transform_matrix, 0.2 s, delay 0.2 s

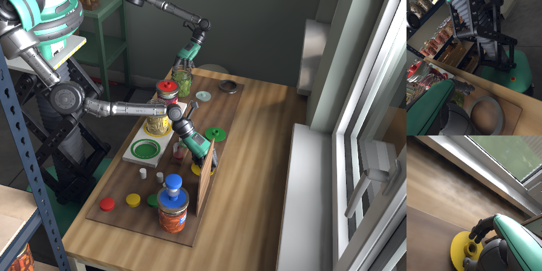R 638 -172 32, 5 -2 -100, 96 -26 5, 34, tips 15 22 124, 24 71 125, 7 71 125, -10 40 66, -22 39 60. L 407 361 57, 0 -1 -100, 50 86 0, 96, tips 15 12 123, 24 -106 124, 6 -106 125, -10 -40 66, -22 -39 60. Base. Camera 806 -1079 963, -14 74 -65, 97 25 7
right matrix: 0.258 0.965 0.052 0.638 0.966 -0.257 -0.018 -0.172 -0.004 0.055 -0.998 0.032; gripper: 0.034; thumb: 0.015 0.022 0.124; index: 0.024 0.071 0.125; middle: 0.007 0.071 0.125; ring: -0.010 0.040 0.066; little: -0.022 0.039 0.060
left matrix: -0.864 0.504 0.001 0.407 0.504 0.864 -0.005 0.361 -0.003 -0.004 -1.000 0.057; gripper: 0.096; thumb: 0.015 0.012 0.123; index: 0.024 -0.106 0.124; middle: 0.006 -0.106 0.125; ring: -0.010 -0.040 0.066; little: -0.022 -0.039 0.060
base: 0.000 0.000 0.000

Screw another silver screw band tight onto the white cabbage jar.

right matrix: 0.258 0.965 0.053 0.639 0.966 -0.257 -0.017 -0.172 -0.003 0.055 -0.998 0.032; gripper: 0.014; thumb: 0.015 0.033 0.124; index: 0.024 0.061 0.125; middle: 0.007 0.060 0.125; ring: -0.010 0.040 0.065; little: -0.021 0.039 0.060
